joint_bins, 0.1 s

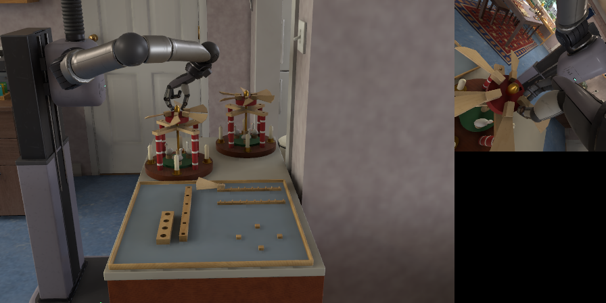R joints 114 39 65 94 136 108 53, 393 -138 203, -4 -6 -100, -100 0 4, 20, tips 12 23 104, 20 56 105, 6 56 105, -8 34 54. Torso joints 767. Base. Camera 508 -1607 598, 3 94 -35, 100 -3 -1

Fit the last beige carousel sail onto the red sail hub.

132 129 129 127 131 131 129 61 128 129 128 128 128 128 128 128 128 128 128 128 128 128 128 128
